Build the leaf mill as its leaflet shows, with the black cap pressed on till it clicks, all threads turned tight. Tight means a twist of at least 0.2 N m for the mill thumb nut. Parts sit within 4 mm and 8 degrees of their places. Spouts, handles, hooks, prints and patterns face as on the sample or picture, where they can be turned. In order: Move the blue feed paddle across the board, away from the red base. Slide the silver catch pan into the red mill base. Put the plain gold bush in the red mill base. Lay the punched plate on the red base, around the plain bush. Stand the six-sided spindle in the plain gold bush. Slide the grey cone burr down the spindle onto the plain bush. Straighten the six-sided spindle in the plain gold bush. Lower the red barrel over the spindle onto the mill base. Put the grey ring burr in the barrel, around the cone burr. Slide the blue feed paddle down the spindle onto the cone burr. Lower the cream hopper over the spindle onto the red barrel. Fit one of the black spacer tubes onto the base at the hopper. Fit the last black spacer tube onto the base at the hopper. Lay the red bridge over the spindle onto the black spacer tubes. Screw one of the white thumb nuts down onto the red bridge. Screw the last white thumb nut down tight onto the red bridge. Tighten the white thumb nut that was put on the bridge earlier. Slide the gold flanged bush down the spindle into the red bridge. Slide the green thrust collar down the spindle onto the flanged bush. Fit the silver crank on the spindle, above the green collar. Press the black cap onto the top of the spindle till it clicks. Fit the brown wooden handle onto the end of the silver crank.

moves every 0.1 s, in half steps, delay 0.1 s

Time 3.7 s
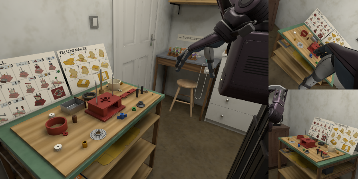C526 R544537364500600500411500545081t513490603i518589604m503590605r489590602l476588586e569463414

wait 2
Ri501500500r500491501l500498501
Rm501500500r500464495l502480506
Ri502500500m502500500r502446473l505455497
Rr502457456l506449473
Rl503468461
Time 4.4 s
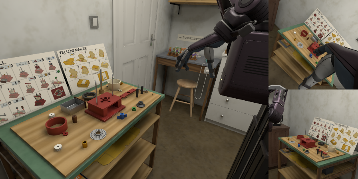C526 R544537364500600500411500545081t513490603i519589604m504590605r490553596l478565591e569463414

Rl502490471
Rl500500486
Rr500500496l501500495
R501502498498502499500r500501497l500501498
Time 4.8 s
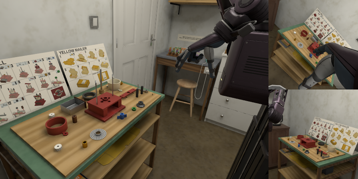C526 R544537364500600500411500545081t513489603i520589604m505590605r491533559l482533553e569463414

R504506495491506495500r500501497l500500499
R508512491478516486500e492504512
R514516483464530474500e489506522
R518518473451544465500e484510531
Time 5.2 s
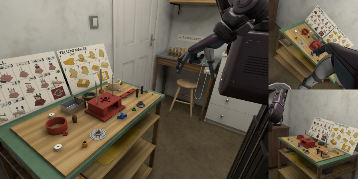C526 R545538363504600493413507549081t513489603i520589604m505590605r491534556l482533551e568464415

R521516460437560456500e477516539
R519506448426578445500e472522547
R508488438419596435500e470528556
R486468433413612423500e468534562
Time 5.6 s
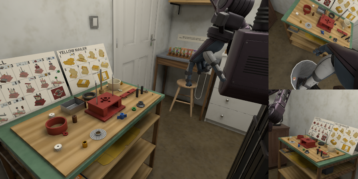C526 R550541354520584449446552566081t513489603i520589604m505590605r491534556l482533550e564466422

R458448435411628410500e465540568
R420436449410640399500e466548571
R376432475411652386500e467556575
R338444514413656377500
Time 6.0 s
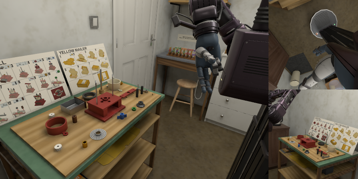C526 R542530340487533406538589526081t513489603i520589604m505590605r491534556l482533550e557474435

R311470557414658370500
R302508601415658366500
R306550642415658366500
R333592673418654374500
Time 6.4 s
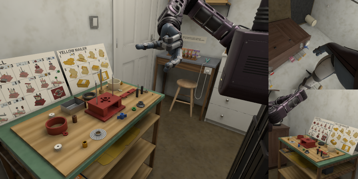C526 R504523350421529446560517422081t513489603i520589604m505590605r491534556l482533550e552486449

R370626691426650384500
R416648692434642396500e500570552
R460656682445634408500e503564545
R498652665456624420500e506558539
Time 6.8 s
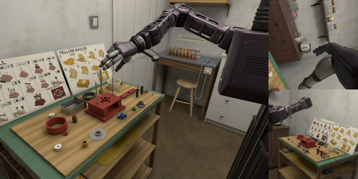C526 R478548388439579497453461421081t513489603i520589604m505590605r491534556l482533550e551501461

R523638641467608432500e507550532
R539614611478588446500e506540524
R542588583486570459500e507532519
R535560557492550469500e505522512
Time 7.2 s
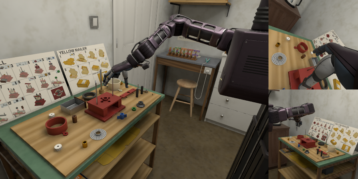C526 R481576417485599502402486488081t513489603i520589604m505590605r491534556l482533550e552511468

R522532530496528483500e502510504
R511512509501512493500
hold
R501498496500500500500
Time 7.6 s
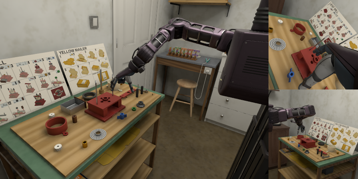C526 R487584426500600500401500512081t513489603i520589604m505590605r491534556l482533550e553514469

hold
Rt500501500i500499500m500499500
R500510500500502500500t500512501i500485501m500488500
R499528502500504500500t500511501
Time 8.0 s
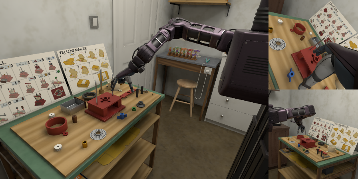C526 R487584425500600500401500512081t513490603i520589604m505589605r491534556l482533550e553514469

R497550503500508500500t500514501i500488500m500488500
R495566506502512501500t500505500m500495500
R496572507502514501500t500505500m500495500
R498572506500512500500t500505500i500497500m500498500
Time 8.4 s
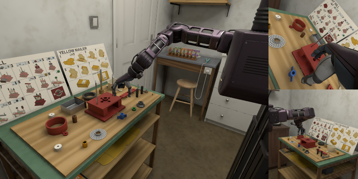C526 R486593427500600500402500517058t513504605i520573605m505576605r491534556l482533550e551521468

R499560504500508500500t500513499i500493500m500494499r500500498l501500498
R499542502t500504500i500498500m500498500r500500499l501500499
R501524498502502501500t500497500i500502500r500500501
R501510496i500504500r500500501l500500501
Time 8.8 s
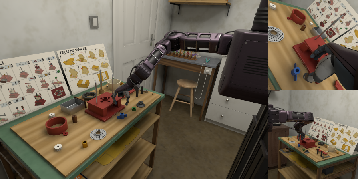C526 R486605428500600500403500523044t513513604i520568605m505571605r491534554l482533549e550530467

Rm500501500
hold
hold
R501498498
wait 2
R501496496
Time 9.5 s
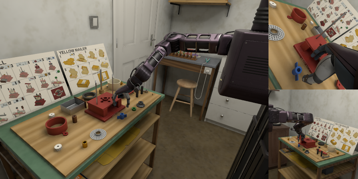C526 R486607428500600500403500524053t513507605i520572605m505572605r491534555l482533550e550532467

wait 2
R501500498
hold
R503504497t500505500i500495500m500495500
R505518491500494500500
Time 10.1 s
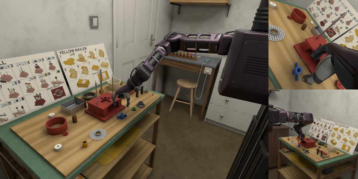C526 R486606428500600500403500524053t513507605i520572605m505572605r491534555l482533550e550531466

R507536485500490500500t500505500i500495500m500495500
R507548485500490500500t500504500i500495500m500495500e504544495
R505552488500494500500t500504500i500495500m500495500e508554497
R502546494t500504500i500495500m500495500
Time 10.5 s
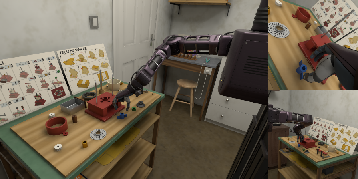C526 R487613426500600500402500519041t513512605i520566605m505566605r491534555l482533550e550536466

R501536498t500504500i500495500m500495500
R500518497t500504500i500495500m500495500
Rt500504500i500495500m500495500
Rt500504500i500495500m500495500
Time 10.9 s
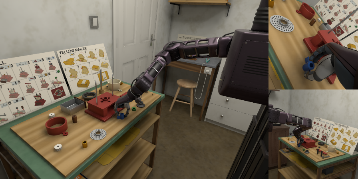C526 R487620425500600500402500518030t513517605i520559605m505560605r491534555l482533550e551543465

R501498498t500505500i500495500m500495500
Rt500505500i500495500m500495500
Rt500505500i500495500m500495500
Rt499500500i500499500m500495500
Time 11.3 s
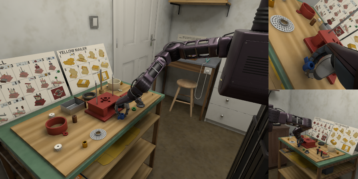C526 R487620425500600500402500518019t513522605i520554605m505554605r491534555l482533550e551544465

Rm500495500
Rt500505499i500497499m500499499
Rt501513497i499494498m500498498r500500499l500500499
Rt501515496i499494498m500497497r500500497l501500498
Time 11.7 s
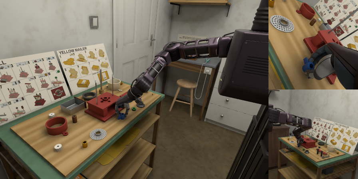C526 R487620425500600500402500518018t512521605i520552605m505550606r491534555l482533550e551543465

Rt501511497m500496498
Rt502511497i499494498m500495498l501500498
R502484501t502511497i499493498m500494498r500500498l501500498
R502460507r500500498
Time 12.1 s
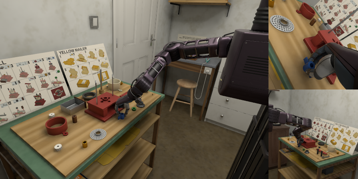C526 R487620425500600500402500518015t512524604i520552605m505551605r492534553l483533548e551543465

R506440529t502512497r500500498l500500498
R513430559499498502500r500500498l500500498
R518434587t501513497r500500498e546444566
R522448603r500500498l500501498e556448567
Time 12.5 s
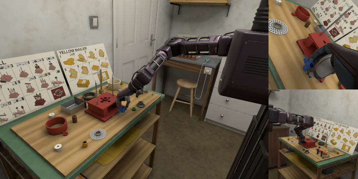C526 R488610431499600500402499518015t513524604i520552605m506551605r492534551l482533546e554537471

R523466612500500500500i499493498r500501498e557460560
R523478612t502514496e559470554
R521490605499500502500i498492498l500501499e554484544
R519502598t502515495m499493497r500501499e551492536
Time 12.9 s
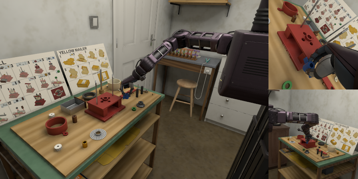C526 R492603453499600499401499517015t513524605i521552605m506551605r492534548l482534544e566528484

R515526571i498491497e528510519
R507546538l500501499
R501558508r499501499
R500554497
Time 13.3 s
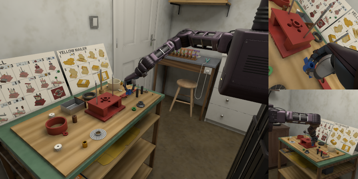C526 R495607468498600498401499517015t513524604i520552606m505551605r492535547l482535543e572529488

R500542497
R503532497
R503524497
R500520497
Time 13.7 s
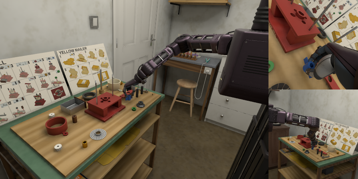C526 R495616468498600498401499517015t513524604i520551606m505551605r491536547l482535542e571536487

R500516497
R500514497502500501500
R501508498
R501504498
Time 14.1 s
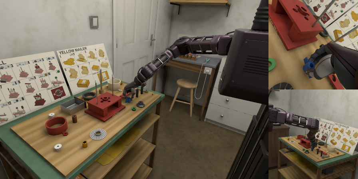C526 R495620468498600499401498517015t513524604i520551606m505551605r491536547l482535542e571539486

hold
hold
Rt501511497i499494498m500495498
Rt500503499i500498499m500499499
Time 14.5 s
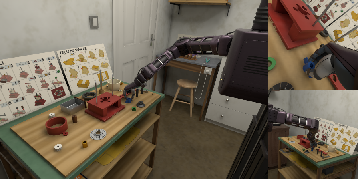C526 R495620468498600499401498517015t513524604i520551605m505550605r491536547l482535542e571540486

Rt500499500i500501500m500501500
Rt500497500i500504500m500504500
Rt500495500i500507500m500507500
Rt500491500i500512500m500511500r500498502l500499501
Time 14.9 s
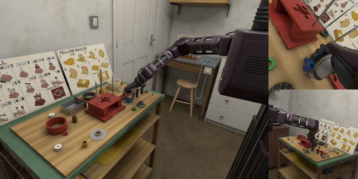C526 R495620468498600499401498517020t512521604i520554605m505553605r491536547l482535542e571540486

Rt500495500i500508500m500508500r500498505l500498504
Rt500498500i500504500r500499504l501497504
Rr500500506l501499505
hold
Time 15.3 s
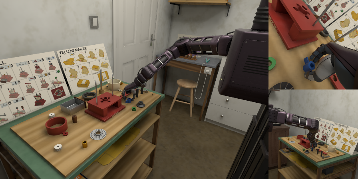C526 R495620468498600499401498517035t512515604i520563605m505562605r491534551l482533546e571540486

R500496497
R501484498r500500502l500500501
R501470498l500500501
R501458498l500500501e503466508
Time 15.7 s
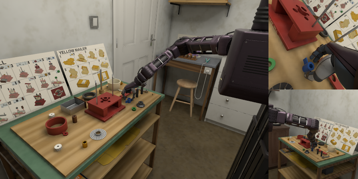C526 R495619468498600499402498517035t512516604i520563605m505562605r491534555l482533549e571539486

R501454496e503462508
R501458496
R503468497
R501482498
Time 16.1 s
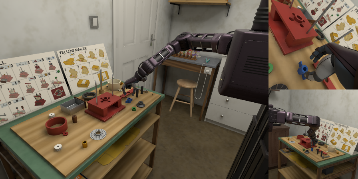C526 R495610468498600499401498517035t512516604i520563605m505562605r491534556l482533550e572533487

hold
hold
hold
R500494497
R500476497
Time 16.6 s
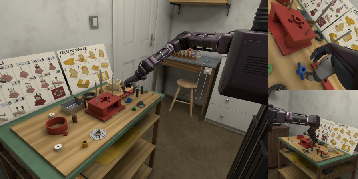C526 R495609468498600499402498517035t512516604i520563605m505562605r491534556l482533550e572531488

R501452498
R501424498
R501404498e515432507
R501392496
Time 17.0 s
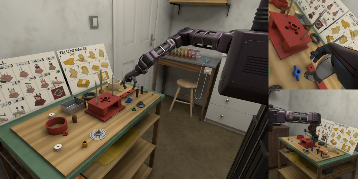C526 R495598468498600499402498517035t512516604i520563605m505562605r491534556l482533550e574526489

R503390497
R500392497
R501402498e515442497
R501424498
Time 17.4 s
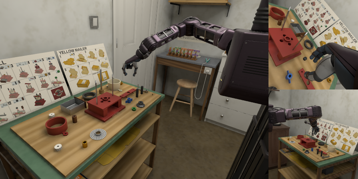C526 R495577468498600499402498517035t512516604i520563605m505562605r491534556l482533550e577513490

R501448496
R501474496
R500490497
hold
